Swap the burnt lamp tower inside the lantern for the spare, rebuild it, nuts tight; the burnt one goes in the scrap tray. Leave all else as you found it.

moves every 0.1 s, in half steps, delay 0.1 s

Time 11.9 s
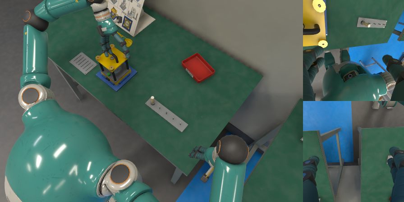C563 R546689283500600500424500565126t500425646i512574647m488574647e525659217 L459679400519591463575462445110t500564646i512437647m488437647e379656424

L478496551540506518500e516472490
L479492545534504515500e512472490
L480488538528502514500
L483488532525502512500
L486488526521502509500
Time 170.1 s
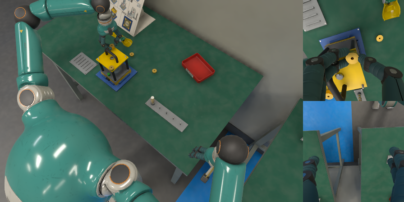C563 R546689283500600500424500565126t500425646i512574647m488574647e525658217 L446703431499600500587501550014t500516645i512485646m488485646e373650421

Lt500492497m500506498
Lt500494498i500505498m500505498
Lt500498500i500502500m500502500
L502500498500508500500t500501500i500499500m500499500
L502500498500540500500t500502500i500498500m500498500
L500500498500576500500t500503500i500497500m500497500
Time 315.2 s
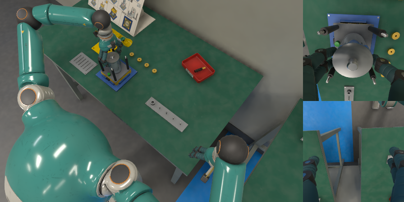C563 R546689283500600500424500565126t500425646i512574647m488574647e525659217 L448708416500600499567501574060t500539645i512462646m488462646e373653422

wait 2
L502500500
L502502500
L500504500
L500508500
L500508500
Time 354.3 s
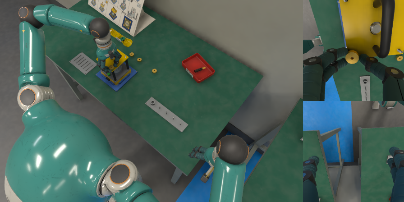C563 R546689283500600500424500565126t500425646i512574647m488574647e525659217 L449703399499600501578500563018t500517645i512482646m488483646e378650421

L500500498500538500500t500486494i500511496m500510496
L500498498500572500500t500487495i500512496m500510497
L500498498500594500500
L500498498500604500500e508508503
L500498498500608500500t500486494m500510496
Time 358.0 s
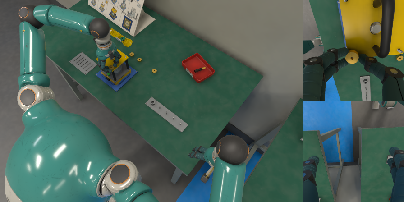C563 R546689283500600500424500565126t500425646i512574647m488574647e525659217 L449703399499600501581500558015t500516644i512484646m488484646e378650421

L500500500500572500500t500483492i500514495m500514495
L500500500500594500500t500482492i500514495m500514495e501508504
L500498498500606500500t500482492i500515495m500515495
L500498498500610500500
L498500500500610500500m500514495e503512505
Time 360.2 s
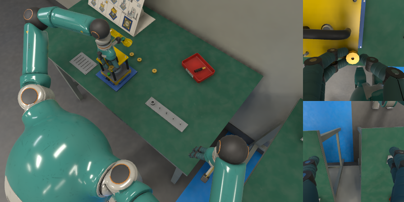C563 R546689283500600500424500565126t500425646i512574647m488574647e525659217 L449703398499600501591502458020t500519645i512482646m488482646e379654423

L502500502500390500500i500498500e495484493
L500500502500390500500
L500500502500390500500
L500500502500398500500
L500500500500436500500
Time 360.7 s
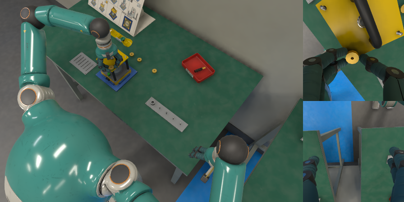C563 R546689283500600500424500565126t500425646i512574647m488574647e525659217 L449703399499600501583500555021t500519645i512481646m488481646e378651422

L500500500500478500500
L500500500t500501500m500499500
hold
Lt500498500i500504500m500502500
Lt500494499i500505499m500505499
Lt500498500i500503500m500502500
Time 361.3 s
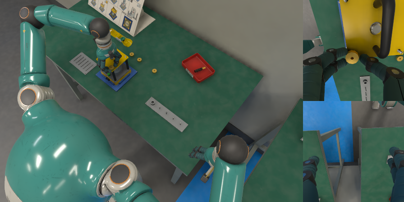C563 R546689283500600500424500565126t500425646i512574647m488574647e525659217 L449703399499600501577500563019t500518645i512482647m488482646e378651422

L500500500500502500500t500495498i500505498m500504499
L500500500500508500500t500486494i500512495m500511496e498494498
L500500500500538500500t500479490i500518493m500517493e500496498
L500498498500572500500m500515494
L500498498500594500500m500516494
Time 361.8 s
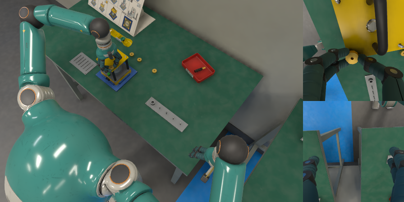C563 R546690283500600500424500565126t500425646i512574647m488574647e525659217 L449703399499600501595501530013t500515644i512485645m488485645e378651422

L500498498500604500500i500514495m500514495
L500498498500608500500t500482492e503508505
L500498498500610498500t500483492
L498498498500610498500t500484493i500513495m500513495
L498500500500610500500t500485494i500512496m500512496e501512504
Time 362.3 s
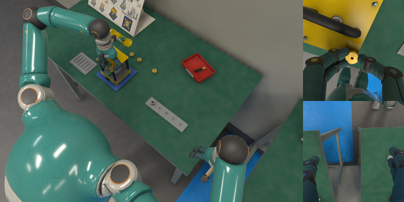C563 R546689283500600500424500565126t500425646i512574647m488574647e525658217 L449703398499600501582502443013t500516644i512485646m488485646e380654423

L498500500500612500500t500486494i500511496m500511496
L498498500500602500500t500487494i500510496m500510496
L498500500500564500500t500487495i500509497
L500500500500522500500t500488495m500509497
L500498500500504500500i500508497m500508497
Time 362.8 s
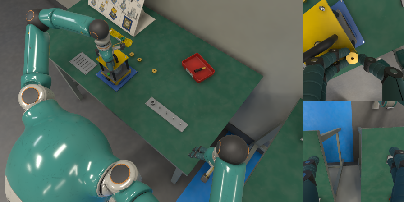C563 R546689283500600500424500565126t500425646i512574647m488574647e525659217 L449703398499600502525502403014t500516644i512485646m488485646e380657424

Lt500488495
Lt500491497i500506498m500506498
Lt500497499i500502499m500502499
L500500500500492500500t500501500i500499500m500499500
L500500500500462500500t500502500i500498500m500498500e494490497
L500500502500428500500t500502500i500498500m500498500
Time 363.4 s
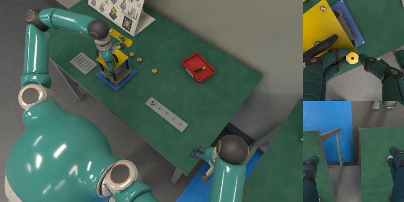C563 R546689283500600500424500565126t500425646i512574647m488574647e525659217 L449703398499600502537502407017t500518645i512483646m488483646e380656424

L502500502500406500500
L502500500500394500500
L502500500500390500500e497484493
L502500502500390500500
L500500502500390500500i500499500m500499500
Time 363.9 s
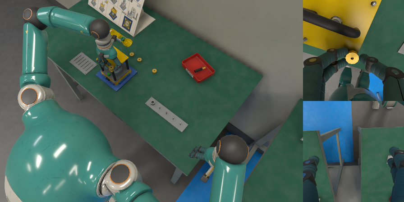C563 R546689283500600500424500565126t500425646i512574647m488574647e525659217 L449703399499600501597501478020t500519645i512482646m488482646e379653423

L500500502500390500500e497486493
L500500502500390500500
L500498502500398500500i500499500
L500500500500436500500t500501500
L500500500500476500500
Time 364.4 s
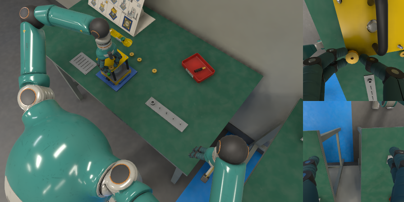C563 R546689283500600500424500565126t500425646i512574647m488574647e525659217 L449703399499600501578500563022t500520645i512481646m488481646e378650422

hold
hold
Lt500497500i500503500m500503500
L500500500500502500500i500502500m500502500
Lt500488496i500509497m500510497
L500500500500508500500t500479490i500516493m500517493
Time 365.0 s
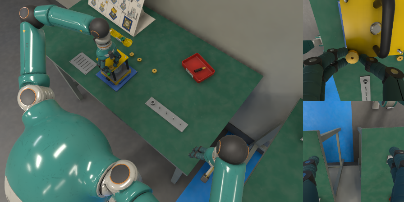C563 R546689283500600500424500565126t500425646i512574647m488574647e525659217 L449703399499600501578500562016t500517644i512483646m488483646e378650422

L500500500500538500500t500483492i500514495m500515494e498498500
L500500498500572500500t500483493m500515495
L500498498500594500500t500484493
L500498498500606500500
L500500498500610500500e503510505
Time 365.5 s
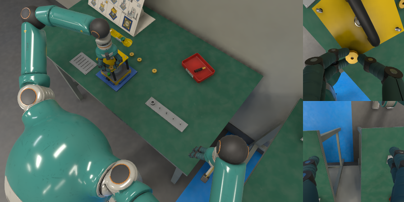C563 R546689283500600500424500565126t500425646i512574647m488574647e525659217 L449703399499600501600501500014t500516644i512485645m488484646e379653423

L498500498500610500500t500482492i500513495m500515494
L498498498500610500500
L498500500500610500500e501510504
L498500500500610500500t500484493i500512496m500514495
L498498500500602500500
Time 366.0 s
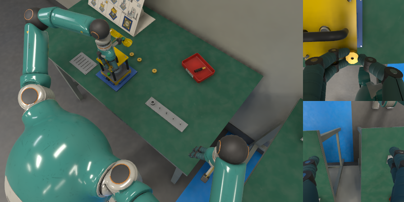C563 R546689283500600500424500565126t500425646i512574647m488574647e525658217 L449703398499600502552502414014t500516644i512485645m488484646e380655424

L498500500500564500500i500511496m500513495
Lt500485493
L500498502500504500500t500486494i500510496m500512495
Lm500511496
L500500500i500509497
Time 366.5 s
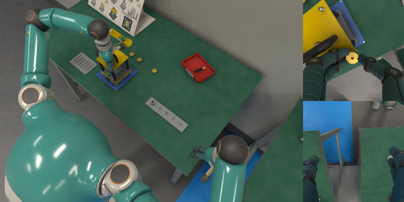C563 R546689283500600500424500565126t500425646i512574647m488574647e525659217 L448703398499600502525502403014t500516644i512485646m488484646e380657424

L500500500t500490496i500507498m500508497
Lt500496499i500502499m500503499
L500500500500492500500t500501500i500499500m500499500
L500500500500462500500t500502500i500498500m500498500e497488495
L502500500500428500500i500498500m500498500
L502500502500404500500
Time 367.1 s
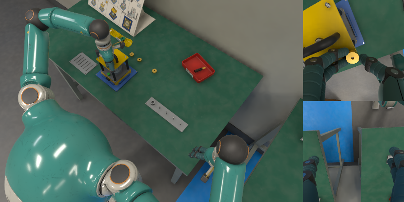C563 R546689283500600500424500565126t500425646i512574647m488574647e525659217 L449703398499600502559502419019t500519645i512483646m488482646e380655424

L502500502500396500500
L500500502500390500500e493486495
L500500502500390498500
L500498500500390500500
L500500502500390500500t500501500i500498500m500499500e497486493
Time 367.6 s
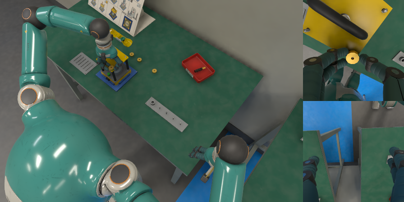C563 R546689283500600500424500565126t500425646i512574647m488574647e525658217 L449703399499600501600501508020t500519645i512482646m488481646e379652423

L502500502500390500500
L500500502500396500500
L500500500500436500500
L500500500500478500500t500501500
hold
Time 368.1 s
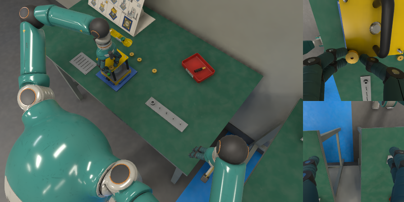C563 R546689283500600500424500565126t500425646i512574647m488574647e525658217 L449703399499600501578500563023t500521645i512481646m488480646e378650422

hold
Li500499500
Lt500493498i500505499m500506498
Lt500499501i500502501m500503500
L500500500500508500500t500497501i500503501m500503501
L500500498500538500500t500494498i500506498m500505498e500500500
L500500498500572500500t500481491i500515494m500514494
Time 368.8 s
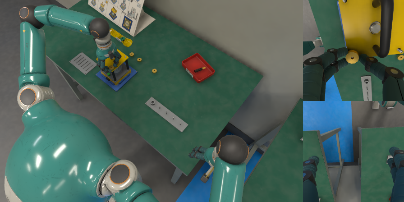C563 R546689283500600500424500565126t500425646i512574647m488574647e525659217 L449703399499600501585500553017t500517645i512483647m488483646e378650422

L500500498500594500500t500477488i500518492m500518492
L500500498500606500500t500482491i500514494m500514494e503510505
L498498498500608500500t500481491i500515494m500515494
L498498500500610500500t500482492m500515495
L498498500500610500500e501510504
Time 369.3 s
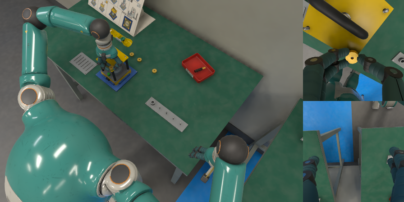C563 R546689283500600500424500565126t500425646i512574647m488574647e525659217 L449703398498600501592502460013t500515644i512485645m488485645e380654423

L498498500500608500500i500514495
L498500500500610500500t500482492i500513495m500513495
L498500500500604500500t500484493i500512496m500512495e501510504
L500498500500564500500t500485494i500511496m500511496
L500500500500522500500t500486494i500510496m500510496
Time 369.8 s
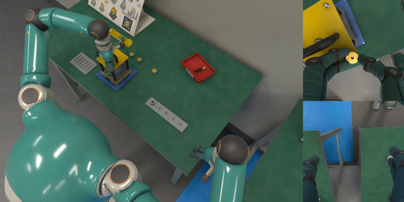C563 R546689283500600500424500565126t500425646i512574647m488574647e525658217 L448703398499600502526502403013t500516644i512485646m488486646e380656424

Lt500487495i500509497
Lm500509497
Lt500491497i500506498m500507498
Lt500497499i500502499m500502499
L500500500500494500500t500501500i500499500m500499500
L500500500500462500500t500502500i500498500m500498500
L502500500500428500500i500498500m500498500
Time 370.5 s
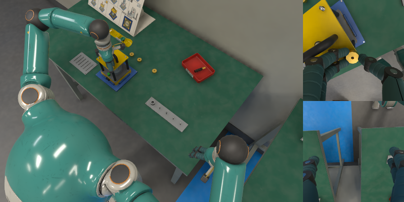C563 R546689283500600500424500565126t500425646i512574647m488574647e525658217 L448703398499600502531503405016t500517645i512484646m488484646e380656424

L502500502500406500500
L502500502500396500500e491484495
L500500502500392498500t500500499
L500498500500390498500m500501499
L500500502500390500500
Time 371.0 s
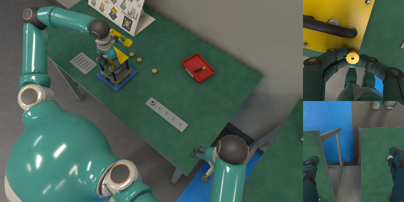C563 R546689283500600500424500565126t500425646i512574647m488574647e525659217 L449703399499600501595501467019t500519644i512482646m488482646e379653423

L502500502500390500500e497484493
L502500502500390500500
L500500502500398500500t500499500m500501500
L500500500500434500500
L500500500500476500500
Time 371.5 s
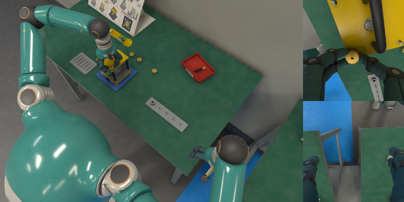C563 R546689283500600500424500565126t500425646i512574647m488574647e525658217 L449703399499600501580500560020t500519644i512482646m488482646e378650422

hold
L500500500
Lt500499502i500502501m500499501
Lt500497499i500503499m500503499
Lt500485494i500512496m500512496
L500500500500502500500t500477488i500519492m500519492
L500500500500508500500t500479490i500517493
L500498498500538500500t500479490i500518493
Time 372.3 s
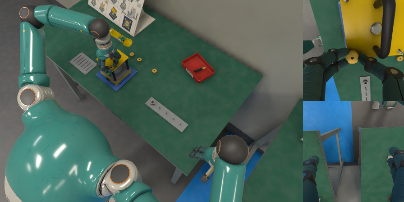C563 R546689283500600500424500565126t500425646i512574647m488574647e525658217 L449703399499600501578500562015t500516644i512484646m488484645e378650422

L500498498500572500500m500517494e502502500
L500498498500594500500
L500498498500606500500t500484493i500513495m500511496
L500498500500608500500i500514495e503510505
L500500500500610500500t500486494i500513495m500510496
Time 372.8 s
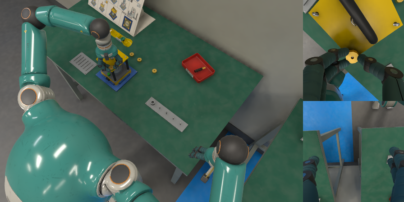C563 R546689283500600500424500565126t500425646i512574647m488574647e525659217 L449703399499600501598502480014t500516644i512484646m488485645e379653423

L498500500500610500500t500484493i500514495m500511496
L498500500500610500500t500483492i500515494m500512495e501510504
L498500500500610500500t500482492i500516494m500513495
L498498500500602500500i500515494m500512495
L498498500500564500500t500483492
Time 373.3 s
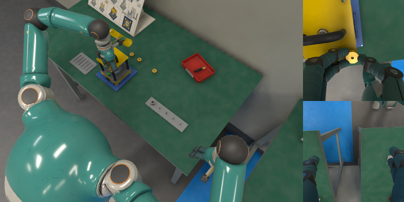C563 R546689283500600500424500565126t500425646i512574647m488574647e525659217 L448703398499600502534502406014t500516644i512484646m488486645e380656424

L500500500500522500500t500485494i500513495m500509497
Lt500489496i500510497m500506498
hold
Lt500492497i500507497m500505498
Lt500497499i500503499m500502499
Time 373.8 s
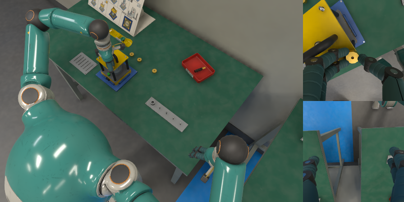C563 R546689283500600500424500565126t500425646i512574647m488574647e525659217 L448703398499600502525502403015t500517644i512484646m488485646e380657424

L500500500498494500500t500501500i500499500m500499500
L502500500498462500500t500502500i500498500m500498500
L502500500500428500500e497486495
L502500500502406500500
L500500502500394500500
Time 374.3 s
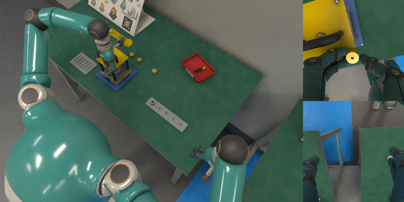C563 R546689283500600500424500565126t500425646i512574647m488574647e525658217 L449703398499600502567502426020t500519644i512482646m488482646e380655424

L502500502500392500500
L502500502500390500500t500499500e495484493
L500500502500390500500
L500498502500390500500
L500500502500390500500
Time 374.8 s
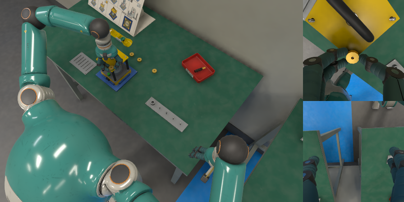C563 R546689283500600500424500565126t500425646i512574647m488574647e525659217 L449703399499600501598501519019t500518644i512482646m488482646e379652422

L500500502500398500500e495486493
L500500500500436500500
Lt500499499
L500500500500496500500
hold
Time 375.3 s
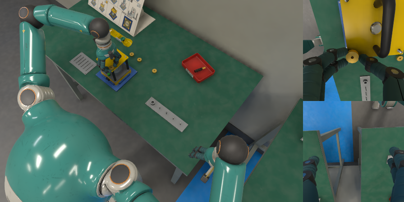C563 R546689283500600500424500565126t500425646i512574647m488574647e525659217 L449703399499600501577500563019t500518644i512482646m488482646e378650421

Lm500502499
Lt500499501i500502500m500499500
Lt500498500i500503499m500503499
L500502500500502500500t500490497i500509497m500508498
Lt500489496i500510497m500510497
L500500500500508500500t500488495i500510497m500510497
L500500500500538500500t500487494i500511496m500511496
L500500500500572500500t500485493i500512496m500512496
